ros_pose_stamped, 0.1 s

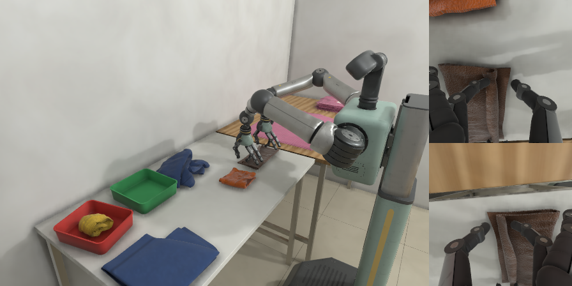R 601 -257 33, 6 0 -100, -100 3 -6, 37, tips 0 -28 145, 23 102 129, 0 26 146, -23 102 129. L 604 -31 32, 5 -1 -100, 100 -4 5, 37, tips 0 28 145, 23 -102 129, 0 -27 146, -23 -102 129. Base. Camera -90 1233 764, 52 -75 -41, -82 -57 0
right_pose: {position: {x: 0.6012, y: -0.2569, z: 0.0330}, orientation: {x: -0.695, y: 0.718, z: -0.022, w: 0.021}}
right_gripper: {position: 0.0366}
right_thumb: {thumb_x: 0.0000, thumb_y: -0.0281, thumb_z: 0.1449}
right_index: {index_x: 0.0230, index_y: 0.1022, index_z: 0.1292}
right_middle: {middle_x: 0.0000, middle_y: 0.0261, middle_z: 0.1465}
right_ring: {ring_x: -0.0230, ring_y: 0.1024, ring_z: 0.1288}
left_pose: {position: {x: 0.6038, y: -0.0309, z: 0.0325}, orientation: {x: 0.720, y: 0.693, z: 0.018, w: 0.021}}
left_gripper: {position: 0.0372}
left_thumb: {thumb_x: 0.0000, thumb_y: 0.0282, thumb_z: 0.1448}
left_index: {index_x: 0.0230, index_y: -0.1024, index_z: 0.1289}
left_middle: {middle_x: 0.0000, middle_y: -0.0267, middle_z: 0.1463}
left_ring: {ring_x: -0.0230, ring_y: -0.1023, ring_z: 0.1290}
base: {forward: 0.0000, left: 0.0000, turn_left: 0.000}

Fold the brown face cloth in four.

right_pose: {position: {x: 0.6032, y: -0.2576, z: 0.0329}, orientation: {x: -0.695, y: 0.718, z: -0.022, w: 0.021}}
right_thumb: {thumb_x: 0.0000, thumb_y: -0.0279, thumb_z: 0.1449}
right_index: {index_x: 0.0230, index_y: 0.1023, index_z: 0.1291}
right_middle: {middle_x: 0.0000, middle_y: 0.0260, middle_z: 0.1465}
right_ring: {ring_x: -0.0230, ring_y: 0.1024, ring_z: 0.1287}
left_pose: {position: {x: 0.6058, y: -0.0308, z: 0.0326}, orientation: {x: 0.720, y: 0.693, z: 0.018, w: 0.020}}
left_gripper: {position: 0.0370}
left_thumb: {thumb_x: 0.0000, thumb_y: 0.0284, thumb_z: 0.1449}
left_index: {index_x: 0.0230, index_y: -0.1025, index_z: 0.1288}
left_middle: {middle_x: 0.0000, middle_y: -0.0265, middle_z: 0.1463}
left_ring: {ring_x: -0.0230, ring_y: -0.1024, ring_z: 0.1289}
base: {forward: 0.0000, left: 0.0001, turn_left: 0.000}
